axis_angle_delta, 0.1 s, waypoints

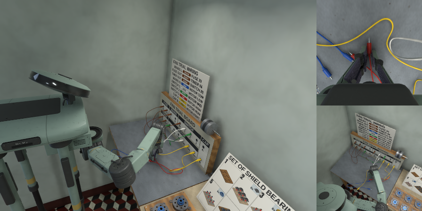R 594 -67 21, 1 13 -99, 100 -6 0, 11. Base. Camera 185 -874 867, 40 79 -46, 90 -42 7

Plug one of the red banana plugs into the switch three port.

position: 0.0 0.0 3.0; rotation: 0.00 0.00 1.00 8.1; gripper: 0.0
base: 0.0 0.0 0.0
